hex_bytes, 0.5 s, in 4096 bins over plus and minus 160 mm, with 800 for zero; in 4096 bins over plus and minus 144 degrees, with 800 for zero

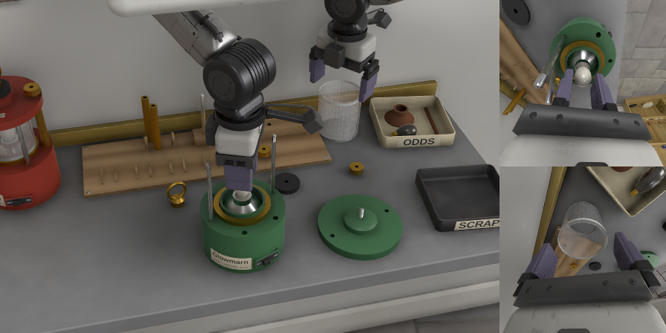R 168 683 1034, 0 100 0, 80 0 -60, 94. L -15 643 735, 0 100 0, -18 0 -98, 32. Base. Camera 786, 0 65 76, 100 0 0

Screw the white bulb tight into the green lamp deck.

8008008008008008000008067FE7EC7FF8024D6A05800800800
